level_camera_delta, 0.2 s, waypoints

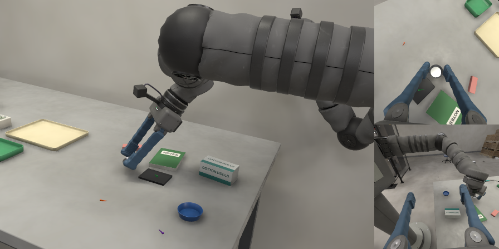R 236 154 833, -43 28 -86, -90 -11 42, 124. L -106 390 777, -55 83 -10, -28 -8 96, 39. Camera 436, 3 35 94, 100 -9 0

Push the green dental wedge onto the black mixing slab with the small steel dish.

R500500500500500500500 L492513504487508519492
